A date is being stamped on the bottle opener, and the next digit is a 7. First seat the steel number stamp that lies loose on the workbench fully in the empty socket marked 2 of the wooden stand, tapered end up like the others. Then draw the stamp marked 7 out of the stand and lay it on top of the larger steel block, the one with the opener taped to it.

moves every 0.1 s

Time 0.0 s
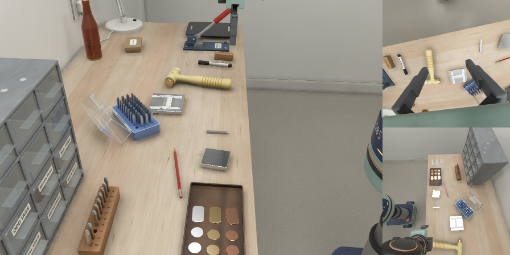C535 R529601497500600500491500400080e602489466

R500500500500500500460
R501504494500500502460
R501510484500500504460
R501519470501500508500
R501528457501500511460
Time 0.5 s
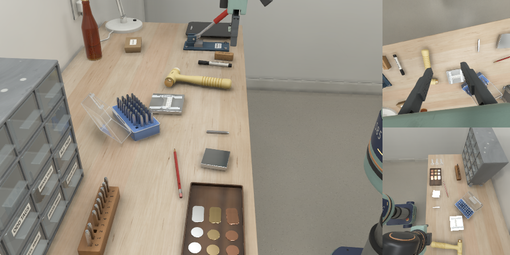C535 R529604492495600500491500400044e603488465

R501536449501499514460
R501540445501499516474
R500543445501499516500
R499546446501500517500
R497548449501500516500
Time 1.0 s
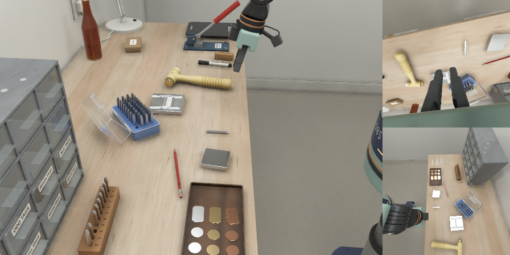C535 R528620471476597502492500400014e602487459

R496551452501500517500
R493554457501500516500
R491557463501499516500
R490553472501499515500
R490545482501499512500
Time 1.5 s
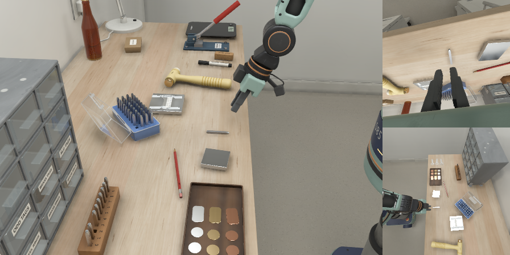C535 R525641457457590503492500400014e588497453

R492533490501500509500
R494522495501500506500
R496513498
R498507499500500503500
hold
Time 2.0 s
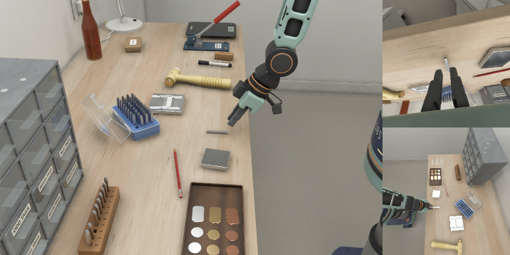C535 R523648455450587504492500400014e580505453

hold
R500500500500500500500
hold
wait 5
R498504500
R495508500500501500500
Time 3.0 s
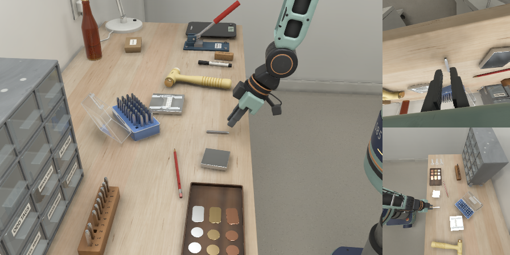C535 R523649455450587504492500400014e579505453

R491513500
R489516500
R490516500500501500500
R491514501
R494511500
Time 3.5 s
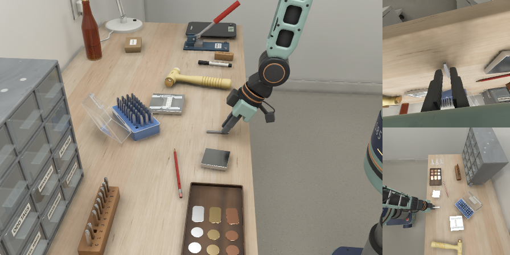C535 R519654455450587504491500400014e575511453

hold
R498503500
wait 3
R500500500500500500486
hold
hold
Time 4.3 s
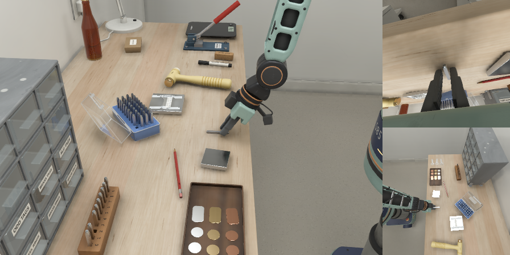C535 R518656455450587504491500400014e574512453

hold
hold
hold
R501493500498502501500
R501482499494506501500
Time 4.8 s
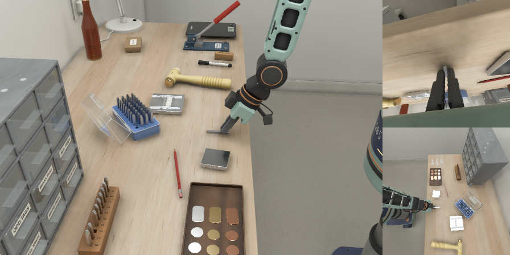C535 R518656455450587504491500400005e574512453

R501472499490510501500
R500469499489511501500
R500474499490509501500
R500483499494506500500
hold
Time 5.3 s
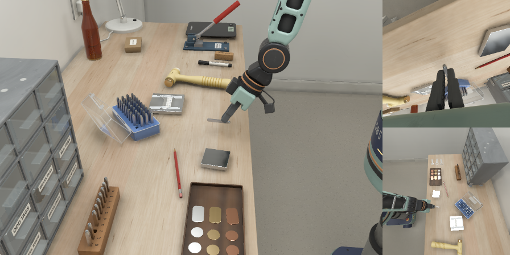C535 R518646455449586500479488403005e581505459

hold
R500499500
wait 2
R498496495497503501500
R495492488493506501500
R490486479488511501500
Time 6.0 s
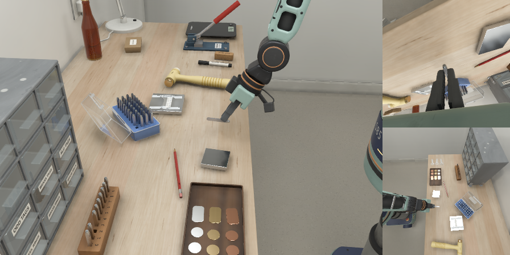C535 R518645454449586499476485404005e582505459

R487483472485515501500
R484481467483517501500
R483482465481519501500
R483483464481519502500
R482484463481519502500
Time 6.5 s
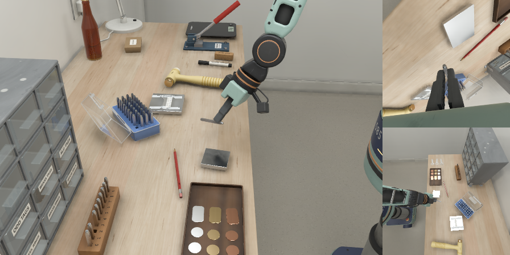C535 R512639442447585492457465417005e584503461

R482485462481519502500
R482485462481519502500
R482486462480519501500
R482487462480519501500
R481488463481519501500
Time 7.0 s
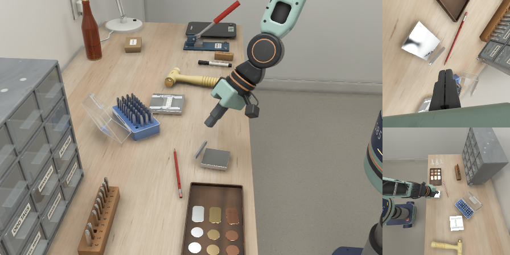C535 R505633428443581485440446441000e583504461

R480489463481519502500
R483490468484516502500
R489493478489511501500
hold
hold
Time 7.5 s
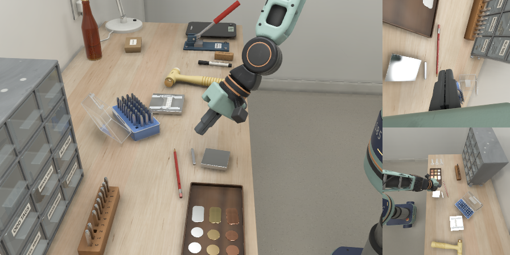C535 R499630417438577482431436465000e580507461

R500499499
hold
R500500500500500500514
R500500500501497501500
R500500501502493502500
R499500503504487504500
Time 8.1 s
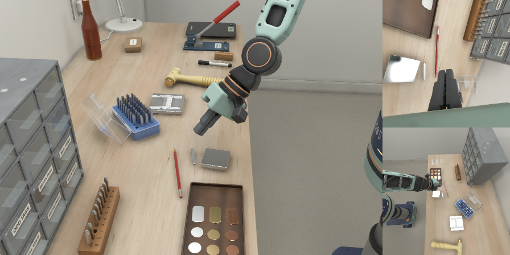C535 R499630417438576481432436464002e580507462

R499501506505482506500
R498502506507478507500
R498502506507476507500
R498502506507475508500
R499502506507475508500
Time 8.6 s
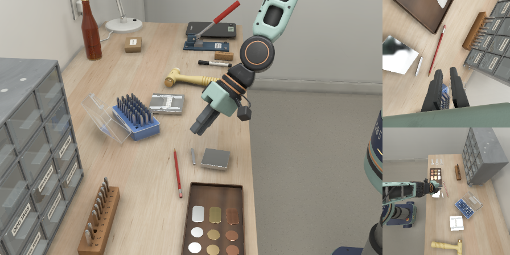C535 R498631419439573469453435440014e581512473

R499503507507475508500
R499503508507475508500
R499503507508475508500
R500503507508475508500
R500503507508475508500
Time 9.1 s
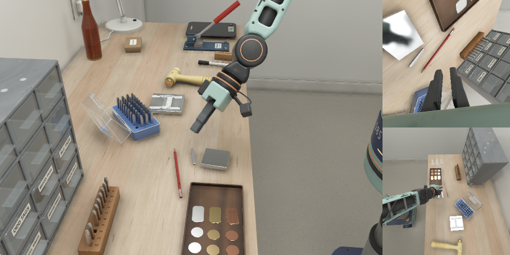C535 R498632422443571457482439423014e583520486

R500503507507474508500
R500504507507474507500
R500504508507475508500
R500505507507475508500
R501505507507475508500
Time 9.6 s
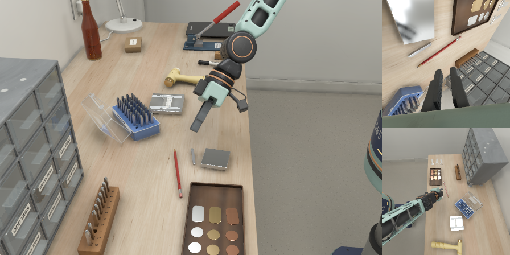C535 R498634424453570447515447417014e585531499

R500505508507475508500
R501505508508475508500
R501505507508475508500
R501506507508475508500
R501507507507475507500
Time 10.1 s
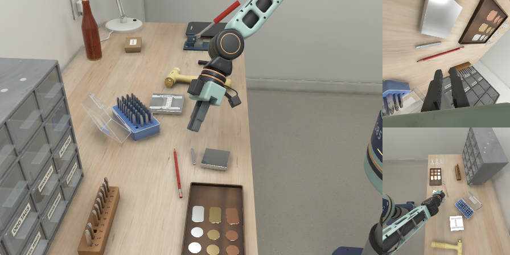C535 R498636427464572440547458422014e588544508

R501507507507475507500
R501507508507475507500
R502507508507475508500
R502508508508475508500
R502508507508475508500
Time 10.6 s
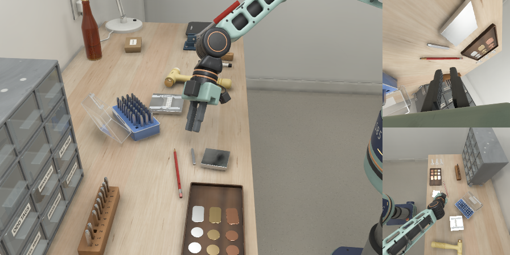C535 R499639430476574437571469437014e587555511

R502509506508475508500
R502509506507475507500
R502510506507475507500
R502511506507475507500
R502511504508475508500
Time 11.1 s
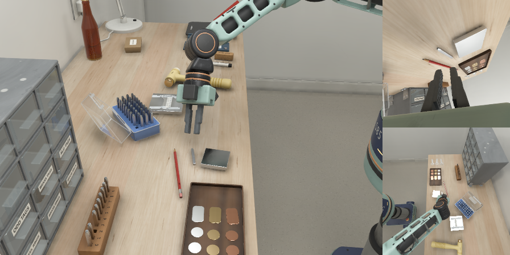C535 R499643432490579439592484464014e584561509

R502511504508475508500
R502511504508475508500
R502512503508475508500e489511489
R502511502507477507500
R502509502506480506500
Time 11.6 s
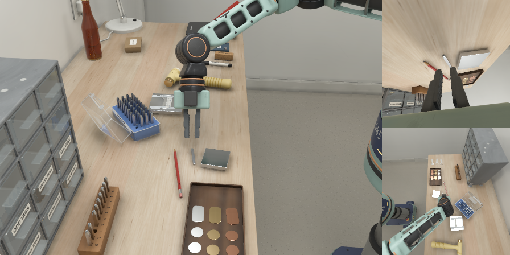C535 R500647433500584446600496494014e580565505

R502506501505484505500
R501505500504488503500
hold
R500502500501496501500
hold
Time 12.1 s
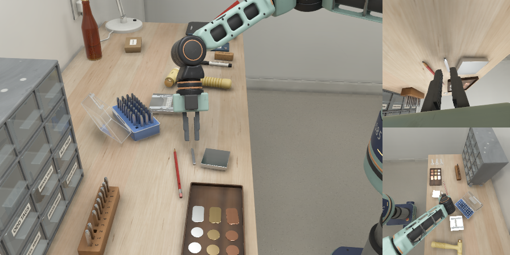C535 R500649434504586450600499507014e578566502

R501500500
hold
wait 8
R501502498
R501506496501499500500
R501511493
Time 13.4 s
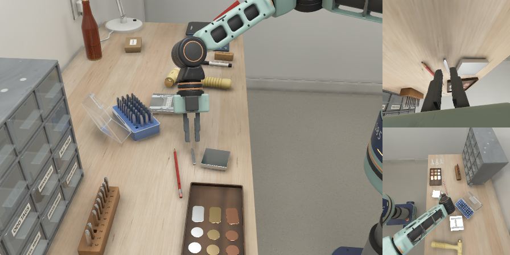C535 R500650433504587450600500508014e578566502

R501514491
R501514492
R501513493500500501500
R501509495
R501506496
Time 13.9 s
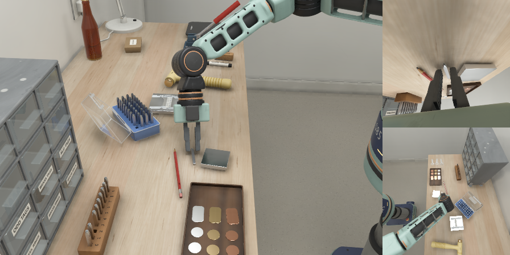C535 R501655430504587451600500508014e576569501

hold
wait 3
R500499500500500500486
hold
hold
hold
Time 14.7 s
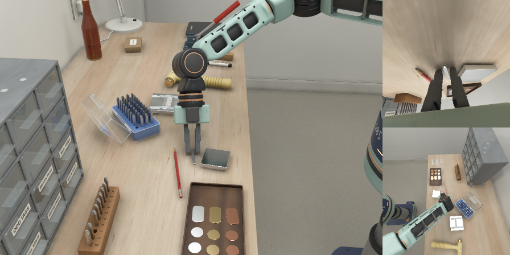C535 R501656430504587451600500508010e576569500

hold
hold
R500494500
R501484500
R501475500
